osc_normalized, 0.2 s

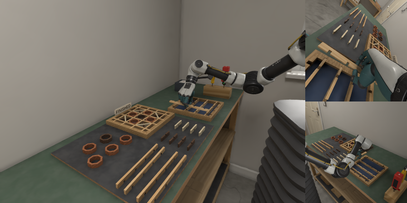R 464 -382 58, 0 0 -100, 43 90 0, 6, tips 18 32 106, 18 61 108, 6 44 65, -10 42 57, -22 42 52. Base. Camera 476 593 469, 18 -91 -36, -98 -19 -2

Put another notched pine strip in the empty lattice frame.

[0.040, 0.048, 0.061, -0.005, 0.002, -0.169, 1.00, 0.000, 0.000, 0.000, 0.000, 0.000, 0.000, 0.000, 0.000, 0.000, 0.000, 0.000, 0.000, 0.000, 0.000, 0.000, 0.000, 0.000, 0.000]
